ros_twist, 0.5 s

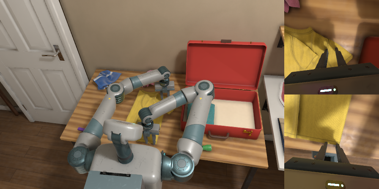R 354 -43 782, 0 -1 -100, -8 -100 1, 37. L 707 -108 777, 0 0 -100, 12 -99 0, 30. Base. Camera -439 -251 2050, 67 18 -72, 14 -98 -11

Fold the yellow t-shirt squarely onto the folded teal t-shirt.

right_twist: {linear: {x: 0.016, y: -0.012, z: 0.005}, angular: {x: 0.00, y: 0.00, z: -0.05}}
right_gripper: {position: 0.037}
left_twist: {linear: {x: -0.020, y: -0.053, z: 0.017}, angular: {x: 0.00, y: 0.00, z: -0.20}}
left_gripper: {position: 0.030}
cmd_vel: {linear: {x: 0.000, y: 0.000}, angular: {z: 0.000}}
